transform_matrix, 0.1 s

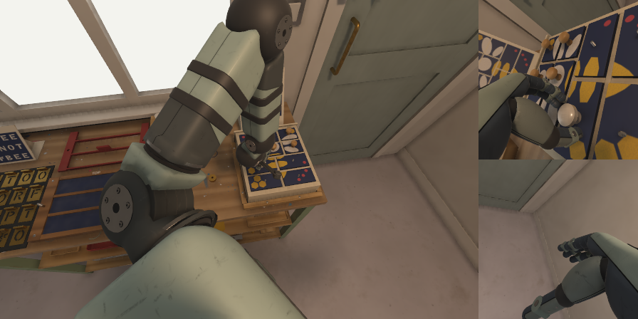R 430 -357 359, 0 0 -100, 100 0 0, 81, tips 13 -10 103, 18 89 104, 3 90 105, -11 90 102. L 408 262 104, 0 -1 -100, -93 -37 1, 40, tips 13 -13 104, 20 -65 105, 6 -65 105, -8 -34 55. Base. Head 47 58. Camera 101 50 715, 36 38 -85, 73 -69 0
right matrix: 0.000 1.000 -0.002 0.430 1.000 0.000 0.000 -0.357 0.000 -0.002 -1.000 0.359; gripper: 0.081; thumb: 0.013 -0.010 0.103; index: 0.018 0.089 0.104; middle: 0.003 0.090 0.105; ring: -0.011 0.090 0.102
left matrix: 0.365 -0.931 -0.005 0.408 -0.931 -0.365 -0.007 0.262 0.005 0.007 -1.000 0.104; gripper: 0.040; thumb: 0.013 -0.013 0.104; index: 0.020 -0.065 0.105; middle: 0.006 -0.065 0.105; ring: -0.008 -0.034 0.055
base: 0.000 0.000 0.000
head: 0.816 1.019

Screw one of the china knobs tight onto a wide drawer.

right matrix: 0.000 1.000 -0.001 0.430 1.000 0.000 0.001 -0.357 0.001 -0.001 -1.000 0.359
left matrix: 0.614 -0.789 -0.002 0.409 -0.789 -0.614 -0.004 0.262 0.002 0.004 -1.000 0.105; index: 0.020 -0.066 0.105
head: 0.814 1.018
